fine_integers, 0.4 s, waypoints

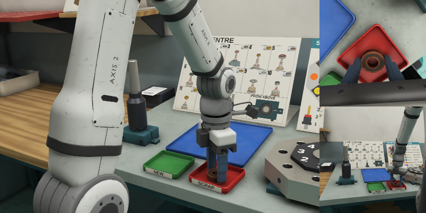R 435 -30 21, 0 0 -100, -61 -80 0, 46. Base. Camera -218 -379 446, 75 58 -32, 60 -80 -6
43524,-3039,2100,29769,-10033,-35,4591,0,0,0

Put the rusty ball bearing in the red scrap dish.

43546,-3036,2030,29772,-10031,-31,6091,-80,0,0
